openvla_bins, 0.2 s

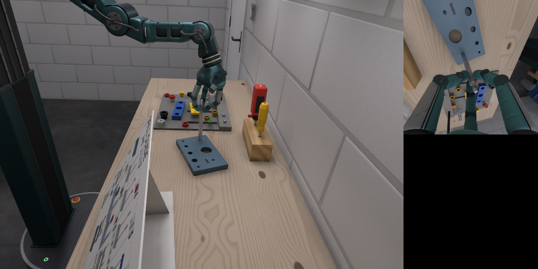R 2 -96 928, -26 77 59, -84 -48 26, 10, tips 0 -13 153, 12 7 153, -12 7 153. Base. Camera 547, 4 -86 -51

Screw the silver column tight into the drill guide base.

128 128 128 128 131 130 0 128 134 125 121 124 123 135 124 123 128 128 128
